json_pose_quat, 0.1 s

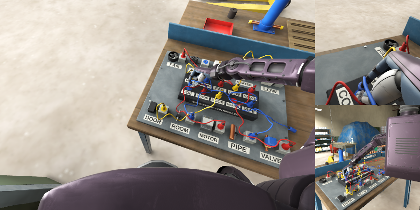R 506 -153 81, -23 47 -85, 93 37 -5, 4, tips 13 26 105, 13 48 106, 6 38 53, -9 36 47, -18 35 43. Base. Head 0 62. Camera 115 -3 612, 47 0 -88, 0 -100 0
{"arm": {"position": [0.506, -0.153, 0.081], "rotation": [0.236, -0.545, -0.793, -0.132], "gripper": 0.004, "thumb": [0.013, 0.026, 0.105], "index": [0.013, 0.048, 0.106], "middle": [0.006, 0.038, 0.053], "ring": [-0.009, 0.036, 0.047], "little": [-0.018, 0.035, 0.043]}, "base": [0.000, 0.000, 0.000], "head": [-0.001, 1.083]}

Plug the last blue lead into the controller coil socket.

{"arm": {"position": [0.504, -0.153, 0.076], "rotation": [0.233, -0.545, -0.794, -0.135], "gripper": 0.000, "thumb": [0.015, 0.051, 0.095], "index": [0.018, 0.025, 0.095], "ring": [-0.009, 0.035, 0.048]}, "head": [0.002, 1.082]}
